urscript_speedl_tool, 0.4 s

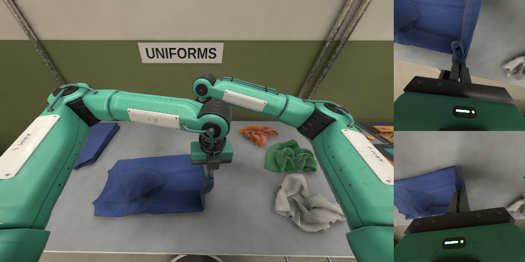R 25 376 436, -1 100 -1, 100 1 7, 5. L 39 378 241, -1 100 0, 100 1 7, 5. Base. Head 0 40. Camera 1380, 0 65 76, 100 0 0

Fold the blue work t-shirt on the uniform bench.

speedl(in_tool([0.000, 0.004, 0.000, 0.01, 0.00, 0.00]), a=5) # right
rq_move(255) # right
speedl(in_tool([0.000, 0.004, 0.000, 0.00, 0.00, 0.00]), a=5) # left
rq_move(245) # left
set_base([-0.007, 0.100, 0.000])
set_head([0.00, 0.00])
